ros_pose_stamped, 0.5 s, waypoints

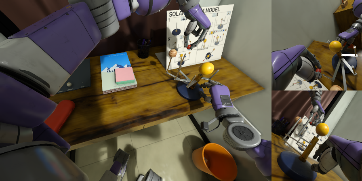R 572 -112 50, 68 30 -67, 61 27 74, 15, tips 15 32 124, 21 61 126, 4 62 126, -12 62 122. L 657 32 193, 0 0 -100, -30 96 0, 9, tips 14 -35 125, 24 -58 126, 6 -59 125, -10 -43 56. Base. Head 30 55. Camera 182 36 419, 50 29 -82, 50 -87 0
right_pose: {position: {x: 0.5724, y: -0.1122, z: 0.0497}, orientation: {x: 0.497, y: 0.767, z: 0.341, w: 0.221}}
right_gripper: {position: 0.0147}
right_thumb: {thumb_x: 0.0151, thumb_y: 0.0317, thumb_z: 0.1244}
right_index: {index_x: 0.0210, index_y: 0.0613, index_z: 0.1258}
right_middle: {middle_x: 0.0041, middle_y: 0.0615, middle_z: 0.1257}
right_ring: {ring_x: -0.0124, ring_y: 0.0623, ring_z: 0.1218}
left_pose: {position: {x: 0.6571, y: 0.0317, z: 0.1927}, orientation: {x: -0.150, y: 0.989, z: 0.001, w: 0.001}}
left_gripper: {position: 0.0085}
left_thumb: {thumb_x: 0.0143, thumb_y: -0.0354, thumb_z: 0.1245}
left_index: {index_x: 0.0236, index_y: -0.0583, index_z: 0.1259}
left_middle: {middle_x: 0.0058, middle_y: -0.0595, middle_z: 0.1252}
left_ring: {ring_x: -0.0099, ring_y: -0.0428, ring_z: 0.0558}
base: {forward: 0.0000, left: 0.0000, turn_left: 0.000}
head: {pan: 0.524, tilt: 0.959}

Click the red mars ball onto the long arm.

right_gripper: {position: 0.0150}
right_middle: {middle_x: 0.0041, middle_y: 0.0610, middle_z: 0.1253}
right_ring: {ring_x: -0.0125, ring_y: 0.0626, ring_z: 0.1218}
left_pose: {position: {x: 0.6576, y: 0.0312, z: 0.1797}, orientation: {x: -0.149, y: 0.989, z: -0.009, w: -0.009}}
left_gripper: {position: 0.0000}
left_thumb: {thumb_x: 0.0160, thumb_y: -0.0503, thumb_z: 0.1196}
left_index: {index_x: 0.0218, index_y: -0.0493, index_z: 0.1228}
left_middle: {middle_x: 0.0056, middle_y: -0.0529, middle_z: 0.1224}
left_ring: {ring_x: -0.0099, ring_y: -0.0425, ring_z: 0.0556}
